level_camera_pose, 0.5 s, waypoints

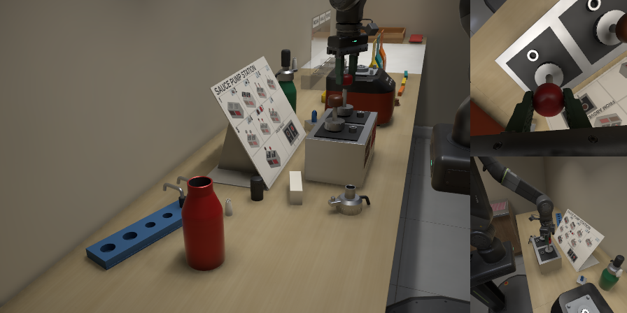R 300 304 1221, 0 100 0, -84 0 -54, 36. Base. Camera 540, -2 40 92, 100 4 0
R575576555500600500416500446036 B500500500

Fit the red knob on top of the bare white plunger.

R575578555500600500416500446000
